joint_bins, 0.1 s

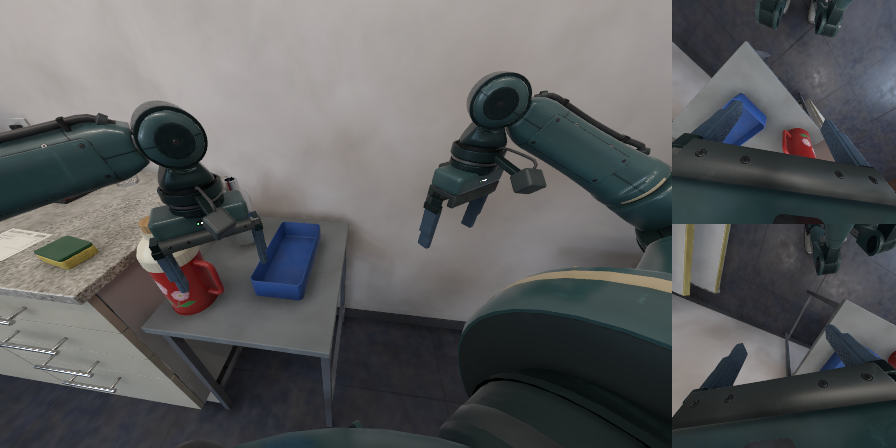R joints -17 87 47 126 107 -115 39, 285 -387 312, 0 0 -100, 0 100 0, 110. L joints 101 12 -84 92 102 -98 81, 416 -16 288, 0 0 -100, 0 100 0, 110. Torso joints 335. Base. Head -30 36. Camera 105 -45 559, 70 -41 -58, -50 -87 0

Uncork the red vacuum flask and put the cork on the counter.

128 128 128 128 128 128 128 255 128 128 128 128 128 128 128 255 128 136 142 118 128 128
